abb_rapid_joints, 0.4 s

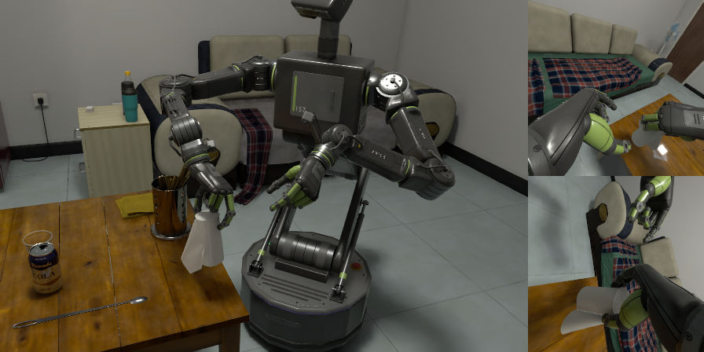R joints 85 32 -89 73 104 -49 -61, 613 -90 760, 37 -2 -93, 4 100 -1, 51, tips 15 10 124, 24 75 125, 7 77 126, -10 43 56, -22 42 51. L joints 51 34 -53 116 23 -70 111, 554 44 827, 35 -71 -61, -89 -46 2, 44, tips 15 -6 125, 15 -86 126, 6 -44 75, -10 -40 66, -21 -39 60. Torso joints 232. Camera 1427 360 1323, -84 -33 -43, -39 92 5
T_ROB_R: MoveAbsJ [85.0,31.9,-89.2,73.5,104.0,-48.6,-60.7], vmax, fine, tool0;
T_ROB_R: g_MoveTo 50.9;
T_ROB_R: Set_thumb [15.0,10.1,124.4];
T_ROB_R: Set_index [23.8,74.5,125.4];
T_ROB_R: Set_middle [6.5,77.5,125.7];
T_ROB_R: Set_ring [-9.8,42.9,55.6];
T_ROB_R: Set_little [-21.9,42.0,51.1];
T_ROB_L: MoveAbsJ [51.4,34.0,-53.1,115.8,23.0,-69.9,111.4], vmax, fine, tool0;
T_ROB_L: g_MoveTo 44.1;
T_ROB_L: Set_thumb [15.3,-5.7,124.7];
T_ROB_L: Set_index [15.4,-85.8,125.5];
T_ROB_L: Set_middle [6.0,-43.8,74.6];
T_ROB_L: Set_ring [-9.8,-39.9,66.1];
T_ROB_L: Set_little [-21.5,-39.0,59.9];
Set_torso [232.1];

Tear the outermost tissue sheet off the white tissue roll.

T_ROB_R: MoveAbsJ [82.1,36.6,-78.9,74.2,114.4,-49.7,-65.7], vmax, fine, tool0;
T_ROB_R: g_MoveTo 36.2;
T_ROB_R: Set_thumb [16.0,27.7,122.4];
T_ROB_R: Set_index [22.8,66.9,124.7];
T_ROB_R: Set_middle [6.4,69.3,123.9];
T_ROB_R: Set_ring [-10.7,42.6,55.8];
T_ROB_R: Set_little [-21.5,42.0,51.2];
T_ROB_L: MoveAbsJ [49.6,39.0,-50.8,106.7,39.5,-43.4,98.5], vmax, fine, tool0;
T_ROB_L: g_MoveTo 23.4;
T_ROB_L: Set_thumb [15.2,-20.3,124.8];
T_ROB_L: Set_index [15.4,-73.9,125.6];
T_ROB_L: Set_middle [5.9,-43.1,75.4];
T_ROB_L: Set_ring [-9.8,-39.9,65.9];
T_ROB_L: Set_little [-21.3,-39.0,59.9];
